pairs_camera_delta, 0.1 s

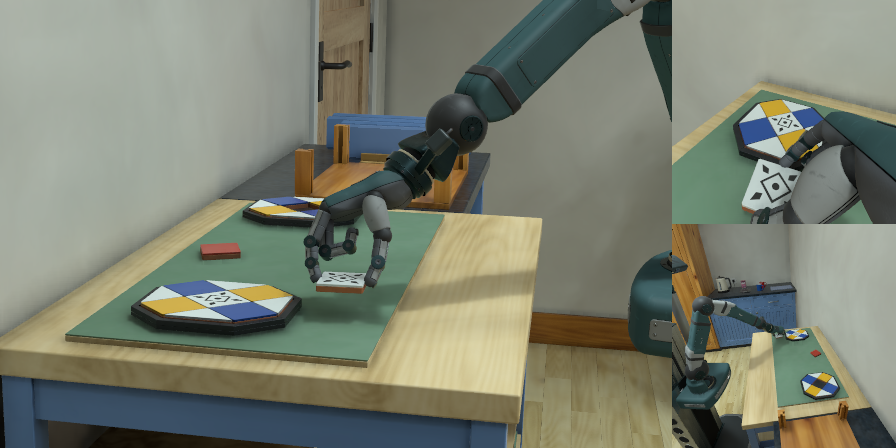R 8 58 1317, -13 93 -34, -98 -6 20, 33, tips 15 14 125, 16 78 125, 6 45 65. Camera 408, 2 -97 -22

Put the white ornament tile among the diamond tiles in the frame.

position x=-6 y=-20 z=+50 rotation rx=-0.1 ry=+4.8 rz=+1.1 grip=-15 thumb thumb_x=+0 thumb_y=+7 thumb_z=-1 index index_x=+1 index_y=-7 index_z=-1 middle middle_x=+0 middle_y=+0 middle_z=+0
